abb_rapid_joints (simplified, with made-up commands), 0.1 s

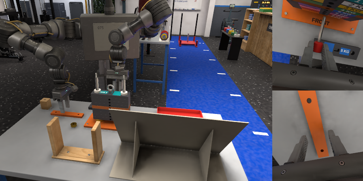R joints 100 42 -124 128 -64 -10 102, 399 -290 45, 0 0 -100, 93 -36 0, 46. L joints 113 -5 -116 119 -57 -7 10, 423 -9 126, 23 -9 -97, -36 -93 0, 19. Torso joints 775. Base. Camera 1349 -108 591, -88 19 -44, 21 98 1
T_ROB_R: MoveAbsJ [100.4,42.1,-124.0,127.8,-63.6,-10.0,102.2], v10, fine, tool0;
T_ROB_R: g_MoveTo 46.3;
T_ROB_L: MoveAbsJ [113.1,-5.0,-116.4,119.0,-57.1,-6.8,9.5], v10, fine, tool0;
T_ROB_L: g_MoveTo 18.5;
Set_torso [774.6];
Set_base [0.0,0.0,0.0];

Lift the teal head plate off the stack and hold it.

T_ROB_R: MoveAbsJ [109.5,40.6,-121.6,131.1,-66.6,-0.8,107.4], v400, fine, tool0;
T_ROB_R: g_MoveTo 70.3;
T_ROB_L: MoveAbsJ [112.9,1.4,-118.5,126.7,-56.7,-10.2,9.2], v400, fine, tool0;
T_ROB_L: g_MoveTo 15.2;
Set_base [0.1,0.0,0.0];
